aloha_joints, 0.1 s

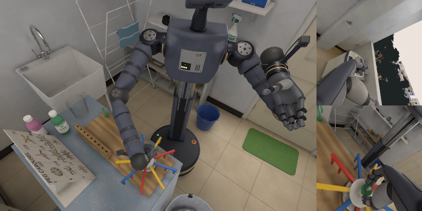R joints 67 18 -86 54 99 -102 -137, 507 -148 129, 0 0 -100, -99 11 0, 30, tips 15 24 125, 24 69 125, 6 69 125, -10 40 66, -21 40 59. L joints 57 41 -12 139 28 -103 145, 516 247 656, 85 -52 4, -50 -80 34, 96, tips 15 12 123, 21 -106 124, 4 -106 125, -13 -107 122, -28 -104 102. Torso joints 919. Base. Camera 876 -25 1003, -64 -12 -76, -21 98 2
[0.988, 0.723, -0.214, 2.425, 0.490, -1.792, 2.530, 1.00, 0.015, 0.012, 0.123, 0.021, -0.106, 0.124, 0.004, -0.106, 0.125, -0.013, -0.107, 0.122, -0.028, -0.104, 0.102, 1.164, 0.318, -1.504, 0.944, 1.723, -1.775, -2.395, 0.31, 0.015, 0.024, 0.125, 0.024, 0.069, 0.125, 0.006, 0.069, 0.125, -0.010, 0.040, 0.066, -0.021, 0.040, 0.059, 0.919, 0.000, 0.000, 0.000]

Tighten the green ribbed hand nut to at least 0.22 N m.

[0.987, 0.723, -0.213, 2.426, 0.490, -1.791, 2.530, 1.00, 0.015, 0.012, 0.123, 0.021, -0.106, 0.124, 0.004, -0.106, 0.125, -0.013, -0.107, 0.122, -0.028, -0.104, 0.102, 1.160, 0.325, -1.497, 0.948, 1.728, -1.769, -2.374, 0.28, 0.016, 0.024, 0.125, 0.023, 0.066, 0.125, 0.006, 0.070, 0.125, -0.010, 0.040, 0.066, -0.021, 0.039, 0.059, 0.919, 0.000, 0.000, 0.000]
